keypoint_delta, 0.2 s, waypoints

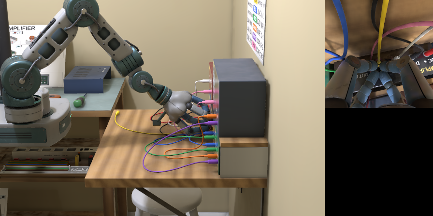R 137 555 1672, 81 58 9, 44 -71 55, 11, tips 0 -17 155, 16 0 155, 0 13 153, -13 0 154. Base. Camera 604, 0 29 96, 100 2 0

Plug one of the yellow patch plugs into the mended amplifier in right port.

R496501500493513489511483512t500490503i512500504m500512505r487500505 B500500500
